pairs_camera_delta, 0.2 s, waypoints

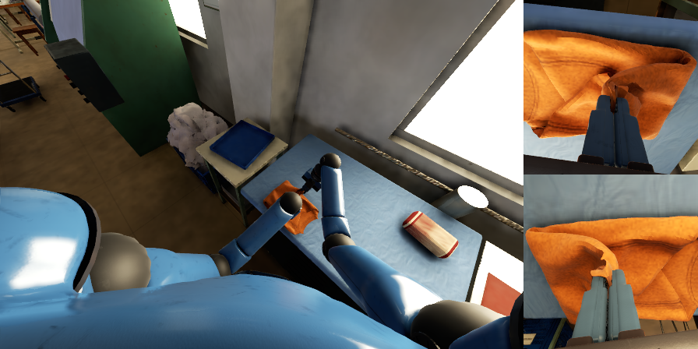R 212 76 864, -26 55 79, 67 70 -27, 6. L 111 159 804, 6 29 96, -66 -71 25, 5. Base. Head 10 55. Camera 1682, 0 -57 -82

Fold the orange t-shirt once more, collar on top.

R: position x=+7 y=+16 z=+9 rotation rx=+1.0 ry=-0.5 rz=+1.0 grip=+1 | L: position x=+8 y=+15 z=+8 rotation rx=+1.0 ry=-0.8 rz=+0.6 grip=-5 | base forward=+0 left=+0 turn_left=+0.0
